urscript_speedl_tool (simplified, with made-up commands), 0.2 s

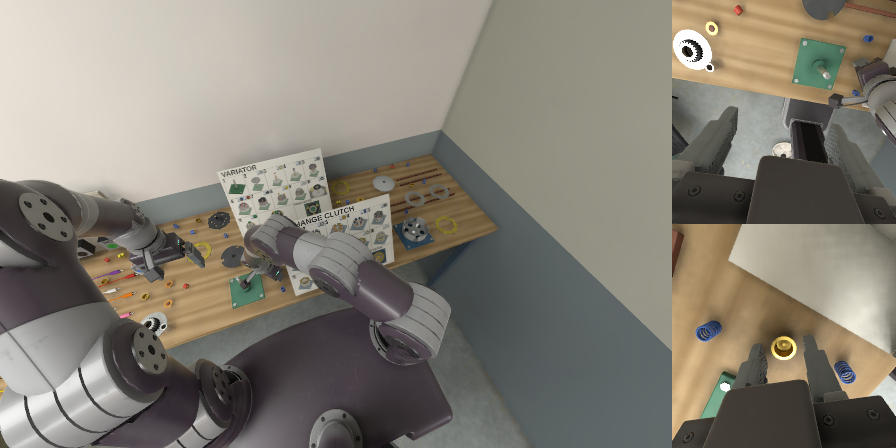R -236 884 372, 8 99 14, 86 0 -50, 40. L -418 595 270, 0 100 0, 94 0 34, 94. Base. Camera 1753, 0 82 57, 100 0 0

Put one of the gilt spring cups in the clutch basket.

right: speedl(in_tool([-0.002, 0.001, 0.001, -0.01, 0.00, 0.00]), a=5)
right: rq_move(221)
left: speedl(in_tool([0.000, 0.000, 0.000, 0.00, 0.00, 0.00]), a=5)
left: rq_move(0)
set_base([0.000, 0.000, 0.00])
